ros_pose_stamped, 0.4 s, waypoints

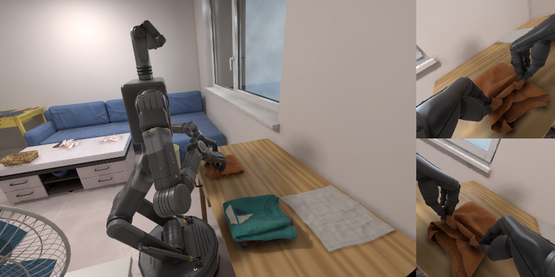R 282 -53 813, 9 26 -96, 97 19 14, 0, tips 13 38 125, 22 48 125, 4 51 126, -13 47 122, -28 49 109. L 287 75 813, 6 -27 -96, -95 29 -14, 0, tips 15 -39 125, 20 -48 125, 3 -49 126, -12 -47 121, -28 -49 109. Base. Camera 61 -916 1362, 19 90 -39, 97 -23 -7
right_pose: {position: {x: 0.2819, y: -0.0532, z: 0.8128}, orientation: {x: -0.624, y: -0.769, z: -0.129, w: 0.049}}
right_gripper: {position: 0.0000}
right_thumb: {thumb_x: 0.0132, thumb_y: 0.0385, thumb_z: 0.1246}
right_index: {index_x: 0.0216, index_y: 0.0484, index_z: 0.1250}
right_middle: {middle_x: 0.0036, middle_y: 0.0512, middle_z: 0.1259}
right_ring: {ring_x: -0.0127, ring_y: 0.0469, ring_z: 0.1216}
right_little: {little_x: -0.0280, little_y: 0.0491, little_z: 0.1093}
left_pose: {position: {x: 0.2871, y: 0.0748, z: 0.8130}, orientation: {x: 0.583, y: -0.800, z: 0.130, w: 0.055}}
left_gripper: {position: 0.0000}
left_thumb: {thumb_x: 0.0150, thumb_y: -0.0392, thumb_z: 0.1249}
left_index: {index_x: 0.0202, index_y: -0.0482, index_z: 0.1248}
left_middle: {middle_x: 0.0035, middle_y: -0.0489, middle_z: 0.1265}
left_ring: {ring_x: -0.0122, ring_y: -0.0472, ring_z: 0.1214}
left_little: {little_x: -0.0279, little_y: -0.0494, little_z: 0.1090}
base: {forward: 0.0000, left: 0.0000, turn_left: 0.000}

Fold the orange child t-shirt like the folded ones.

right_pose: {position: {x: 0.2780, y: -0.0534, z: 0.8095}, orientation: {x: -0.626, y: -0.769, z: -0.121, w: 0.056}}
right_thumb: {thumb_x: 0.0167, thumb_y: 0.0545, thumb_z: 0.1186}
right_index: {index_x: 0.0200, index_y: 0.0395, index_z: 0.1214}
right_middle: {middle_x: 0.0039, middle_y: 0.0468, middle_z: 0.1227}
right_little: {little_x: -0.0279, little_y: 0.0490, little_z: 0.1093}
left_pose: {position: {x: 0.2832, y: 0.0746, z: 0.8092}, orientation: {x: 0.585, y: -0.800, z: 0.119, w: 0.061}}
left_thumb: {thumb_x: 0.0162, thumb_y: -0.0554, thumb_z: 0.1192}
left_index: {index_x: 0.0201, index_y: -0.0400, index_z: 0.1213}
left_middle: {middle_x: 0.0044, middle_y: -0.0426, middle_z: 0.1230}
left_little: {little_x: -0.0278, little_y: -0.0494, little_z: 0.1090}
base: {forward: 0.0001, left: 0.0000, turn_left: 0.000}
